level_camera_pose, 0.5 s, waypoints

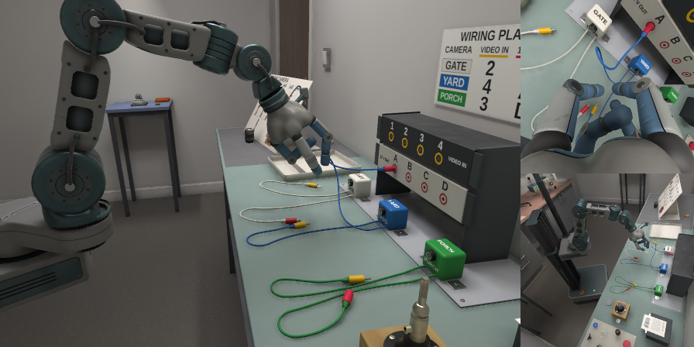R 113 257 756, 51 86 6, 9 2 -100, 21, tips 0 -20 157, 24 0 158, 0 20 157, 24 0 98. Base. Camera 393, -1 34 94, 100 3 0
R528564439551586506509502400021t500500500i500500500m500500500r500500500 B500500500

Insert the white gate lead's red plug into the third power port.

R508581432524597501503500400021i500500499
